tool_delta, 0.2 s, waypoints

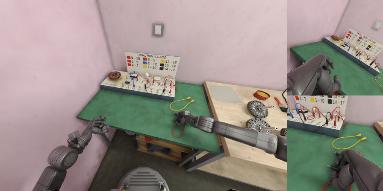R 225 605 346, -51 86 6, 28 10 95, 11, tips 17 29 107, 18 66 108, 6 44 74, -10 40 66, -21 39 60. L -197 496 270, 77 47 44, 50 0 -87, 11, tips 18 -28 106, 18 -66 108, 7 -43 74, -10 -40 66, -22 -39 59. Base. Head 0 45. Camera 1457, 0 71 70, 100 0 0

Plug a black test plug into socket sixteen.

R496501505500501499493t500505500i500495500m500500501r500500500l500500500 L500500500500500500501t500500500i500500500m500500500r500499500l500500499 B501501500 E496498
